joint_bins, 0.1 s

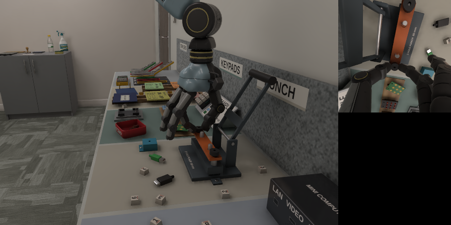R joints -26 54 -40 92 -138 -51 -41, 791 -5 79, 0 0 -100, -98 -18 0, 15, tips 0 -20 175, 30 94 176, 0 18 177, -30 95 176. Torso joints 515. Camera 630 -661 351, 11 94 -33, 99 -12 -1

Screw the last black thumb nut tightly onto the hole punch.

128 128 128 128 128 128 128 2 128 116 133 128 128 128 128 146 137 128 128 128 128
